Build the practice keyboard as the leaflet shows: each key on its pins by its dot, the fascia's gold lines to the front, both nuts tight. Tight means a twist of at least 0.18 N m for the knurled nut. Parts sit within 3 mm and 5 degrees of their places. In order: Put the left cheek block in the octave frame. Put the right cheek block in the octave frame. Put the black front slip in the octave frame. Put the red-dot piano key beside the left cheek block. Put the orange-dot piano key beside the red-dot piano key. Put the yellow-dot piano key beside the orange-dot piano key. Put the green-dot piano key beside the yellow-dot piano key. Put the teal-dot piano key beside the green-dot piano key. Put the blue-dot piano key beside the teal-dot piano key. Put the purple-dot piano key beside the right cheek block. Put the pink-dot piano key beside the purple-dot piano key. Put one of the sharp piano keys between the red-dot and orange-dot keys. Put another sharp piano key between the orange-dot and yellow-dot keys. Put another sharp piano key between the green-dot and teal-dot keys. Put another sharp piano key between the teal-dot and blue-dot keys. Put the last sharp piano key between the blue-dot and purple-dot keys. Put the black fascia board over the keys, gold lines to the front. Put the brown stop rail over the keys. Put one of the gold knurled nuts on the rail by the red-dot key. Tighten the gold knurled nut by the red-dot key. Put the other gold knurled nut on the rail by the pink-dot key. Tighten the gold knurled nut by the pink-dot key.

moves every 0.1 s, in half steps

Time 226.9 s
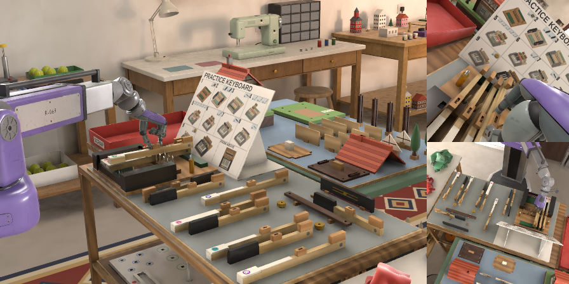C518 R446651710502600498585499553003t516531622i516567623m507532570r492528565l483531556e415598670

hold
Rt500512497i501488498
R498496499500500497500
R498496499500498497500
R500498497
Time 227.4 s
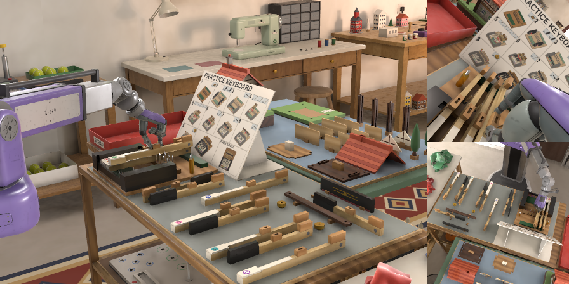C518 R446651710503600498585499553003t515531622i515567623m507532570r492528565l483531556e414598670

R500500497501498498500
R500498497500496497500
R500500497
R500504497501498498500
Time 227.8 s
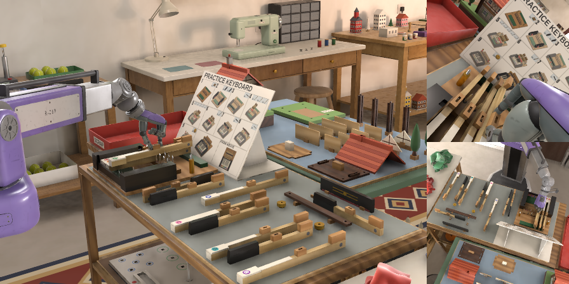C518 R446651710505600498583498555003t515531622i515567623m507532570r492528565l483531556e414599669

R500508497
R500510497
R500510497
R500508497
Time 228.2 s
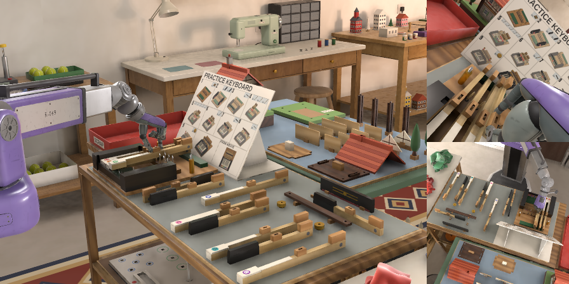C518 R446654710505600498583497555003t515531622i515567623m507532570r492528565l483531556e414601669

R500508497
R501510498500502500500
R501510498
R500508497
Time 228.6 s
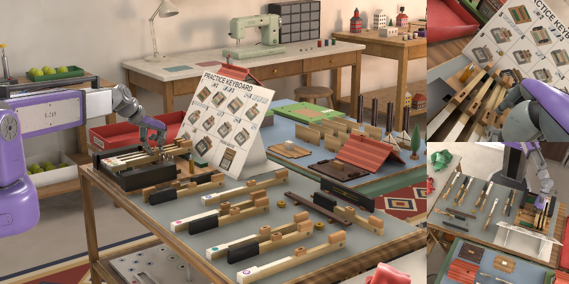C518 R446656710505600498584497555003t516531622i515567623m507532570r492528565l483531556e414603669

R500508497
R500508497
R501506498
hold
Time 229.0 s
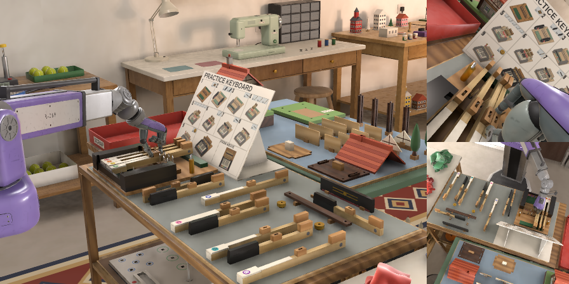C518 R446658710505600498584497555003t515531622i515567623m507532570r492528565l483531556e414604669

R500502497
hold
hold
R501498498
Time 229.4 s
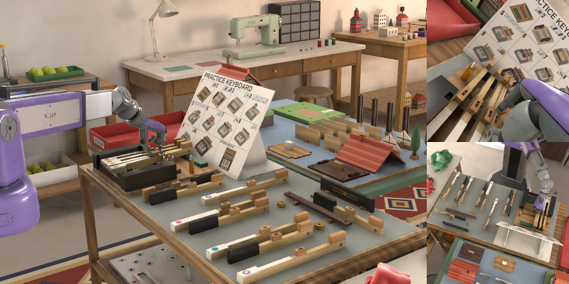C518 R446658710505600498584497555003t515531622i515567623m507532570r492528565l483531556e414604669

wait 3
Rt500507498i501493499r500500499
Rt500501500i500499500r500500499
Rt500499500i500501500r499500500l500500499
Rr499500500l500500499
Rt500499500i500501500r500500499l500500501
Rt500499500i500501500r501500500l500500501
Rt500495500i500504500
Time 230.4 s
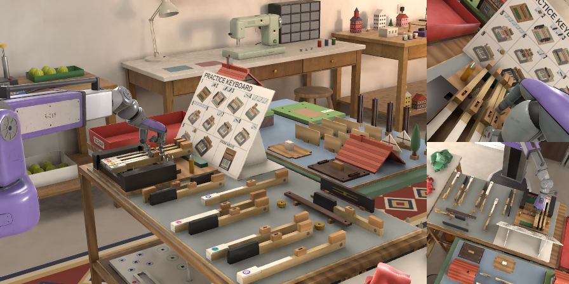C518 R446658710505600498584497555006t516529622i515569623m507532570r492528565l483531556e414604669

Rt500490500i500507500m500500503r500501504l500500502
Rt499489500i500505500m500502511r499501506l500500508
Rt499491500i500502500m500501508r499501509l500500510
Rt499493500m500501505r500501505l500500506
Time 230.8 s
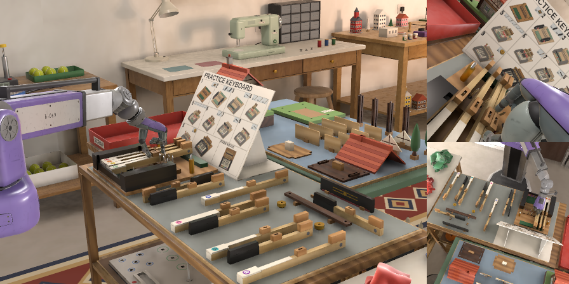C518 R446658710505600498584497555016t515522622i515575623m507533578r492529573l483531564e414604669

Ri500499500m500501506r500501503
R498492496t499494500r500501503l500501502
R498476496m499501505
R508462483t500498500m499501503r500501503l500501506
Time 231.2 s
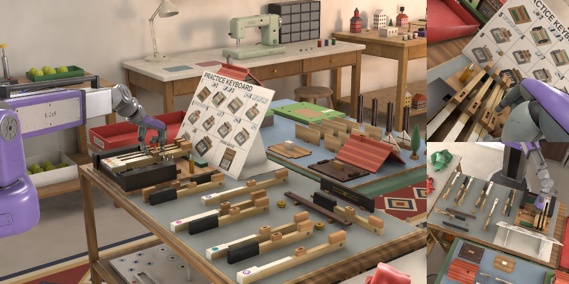C518 R446655710505600498584497555022t515517622i515574623m506534584r492530576l483532566e414603669

R529460454t500503501m500501502
R546466424m500501502l500501502
R556480404500500503500m500502502l500501502
R561490395t500502500
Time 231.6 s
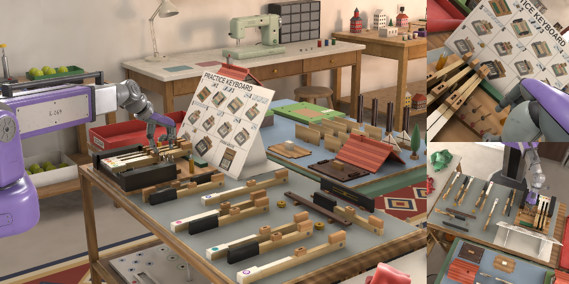C518 R456649693504600498584498555020t515520622i515574623m506536586r492531578l482533570e421597656

R562496394l500500501
R564496395
R565498393500502500500
R564498392
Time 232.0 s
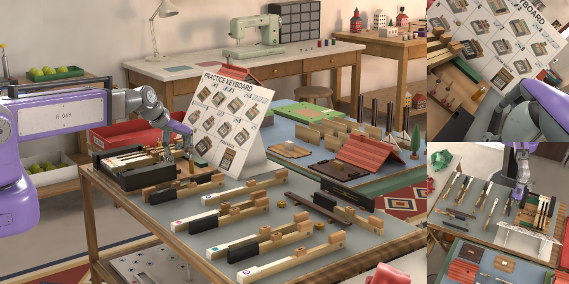C518 R470649671503600499584498554019t515521622i515574623m506536587r492531578l482532570e431596635

R562498394
R564498392500500500500
R564498392
R562498394499502502500
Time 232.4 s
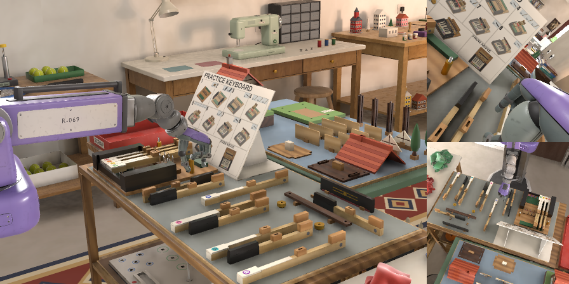C518 R482649651503600500584498555019t515521622i515574623m506536587r492531578l482532570e441596616

R564500392
R565498393
R564498395500500500500
R564498392
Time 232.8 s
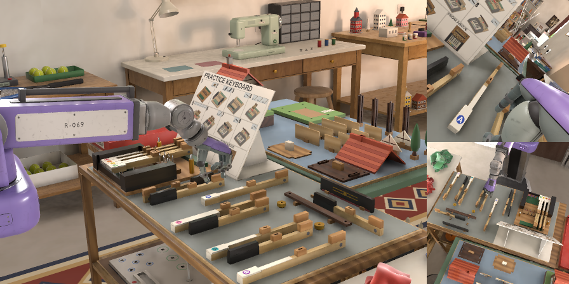C518 R496649629501600500584499554019t515521622i515574623m506536587r492531578l482532570e452596598

R562498391500502500500
R562498394
R561500395
R563500396
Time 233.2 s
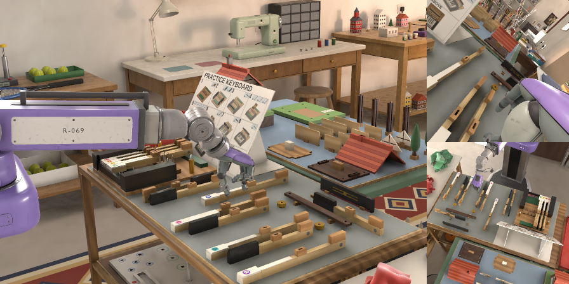C518 R511649603501600500584499554019t515521622i515574623m506536587r492531578l482532570e464596580

R561500398499502502500
R558502403
R551506410
R542516429
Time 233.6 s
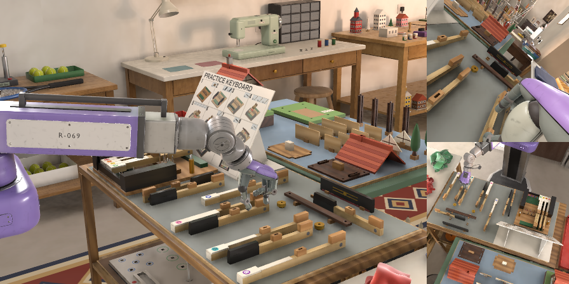C518 R523650583500600500585500553019t515521622i515574623m506536587r492531578l482532570e475597564

R525526456
R511528480
R502516494
hold
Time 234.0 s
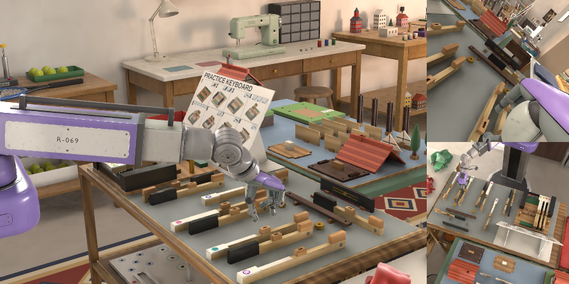C518 R526655579500600500585500553019t515521622i515574623m506536587r492531578l482532570e479601559

hold
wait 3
R497500500
hold
hold
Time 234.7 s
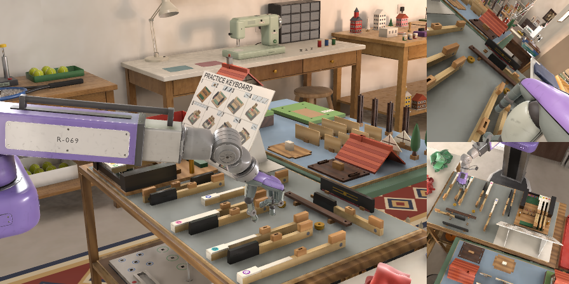C518 R525655579500600500585500553019t515521622i515574623m506536587r492531578l482532570e479601560

hold
R500516500
R502534501
R503542500
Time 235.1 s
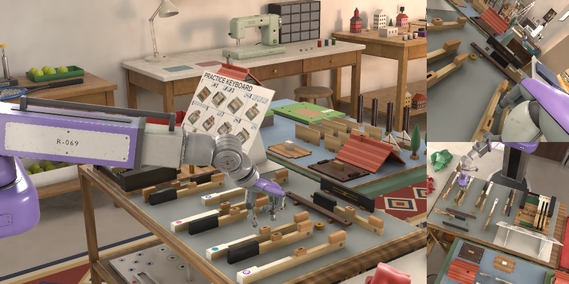C518 R526658580500600500585500553019t515521622i515574623m506536587r492531578l482532570e479604560

R503538500
R500524500
hold
hold
R498500499t501504500i500494500
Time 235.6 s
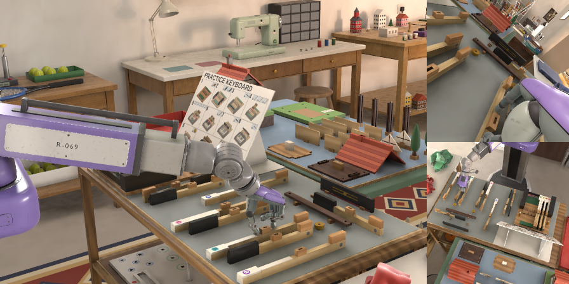C518 R526664580500600500585500553019t514521622i515574623m506536587r492531578l482532570e480608560

Rt501505500i500493500
Ri500493500
Rt500505499i500494499
Rt500505500i501494499
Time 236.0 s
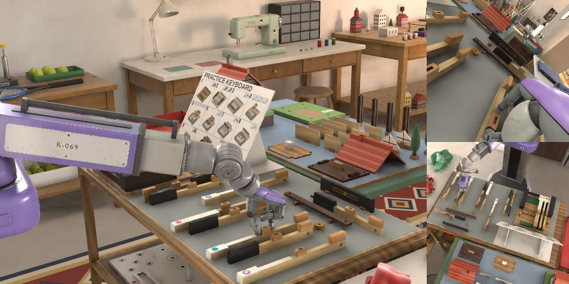C518 R526664580500600500585500553010t515526622i515566623m506536587r492531578l482532570e480608560

Ri501496500
Rt500502499i500499500
Rt501507497i501495499m500499497r500499497l500500498
Rt501511496i501490498m500498496r500499496l501499496
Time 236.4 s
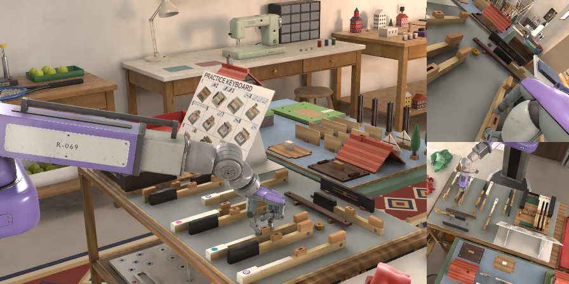C518 R526664580500600500585500553008t515527622i516565623m506536586r492531578l482532570e480608560

Ri501489498m500498496r500499496
Rm500498496r500499496l502499496
Rt501511497m500498496r500499496l502500496
R500490500t501512497i502489498m500499496r500499496l501500496
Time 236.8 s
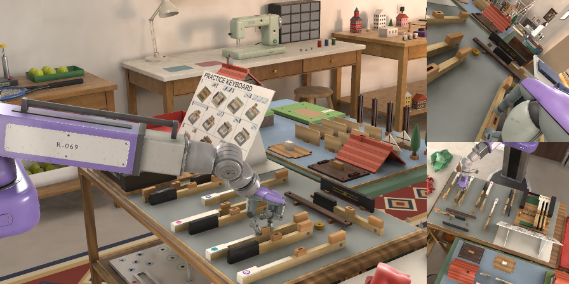C518 R526664580500600500585500553006t515528621i516564622m506534581r492530573l483531564e480608560

R498474499m500499496r500499496l501499496
R498456499m501499496r500499496l500499496
R498440499m501499496r500499496l500500496
R500440500i501490498m500499496r500499496
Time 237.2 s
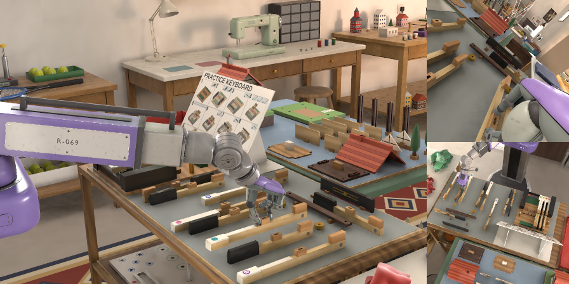C518 R526656580500600500585500553005t515527622i516563622m507532576r492529569l483530559e479602560

R500450500m500499496r500500496
R498466499
Rm500500497r500500497l500500499
hold
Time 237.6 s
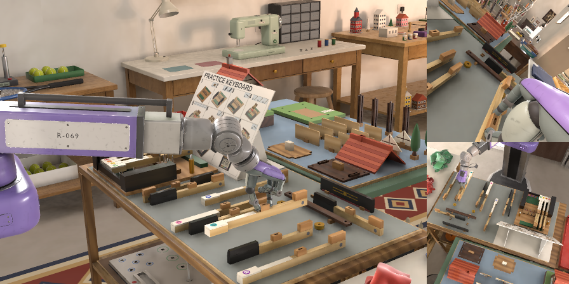C518 R526648580500600500585500553005t515527622i516563622m507532572r492528566l483531557e479596560

hold
R500498500
R499494502
R494482508
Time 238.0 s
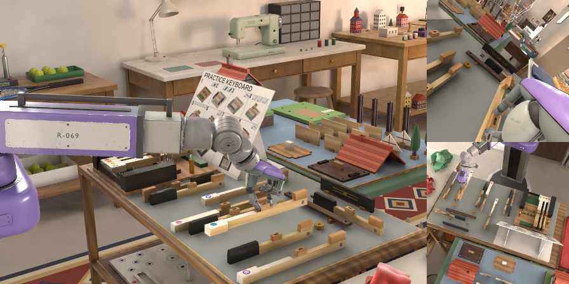C518 R526648580500600500585500553005t515527622i516563622m507532571r492528565l483531556e479595560

R487468520
R470464547
R453470575
R441480596
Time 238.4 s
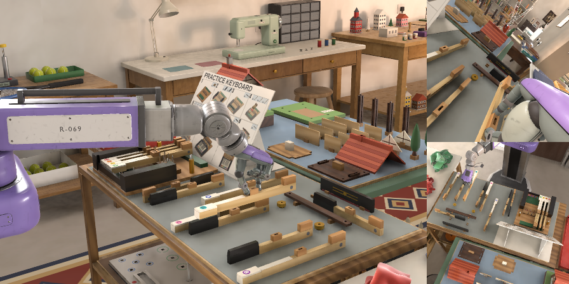C518 R518641592500600499585500553005t515527622i516563622m507532571r492528565l483531556e473590568

R437490604t502513497m500500499r499501498
R436496608
R434498608
R434498608
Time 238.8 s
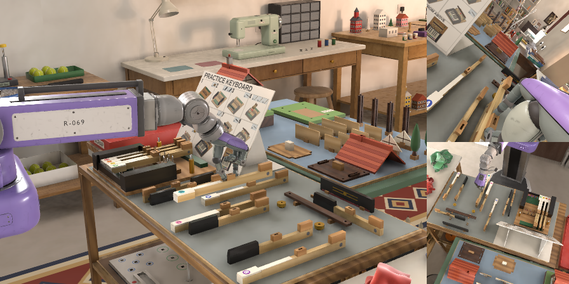C518 R506641613501600499585500553005t516527622i516563622m507532570r492529564l483531556e461589586

R435498607
R434498608503500500500
R435498607
R435498607
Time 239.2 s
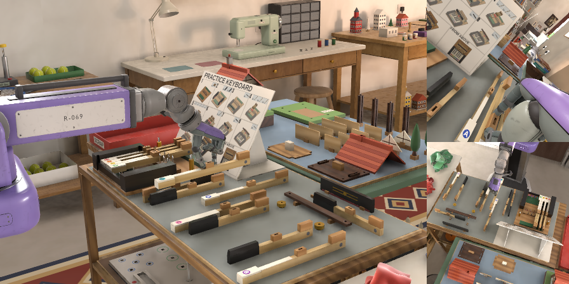C518 R490641639501600499585499552005t516527622i516563622m507532570r492529564l483531556e449589604

R435498607
R435498607
R435498607
R436498605
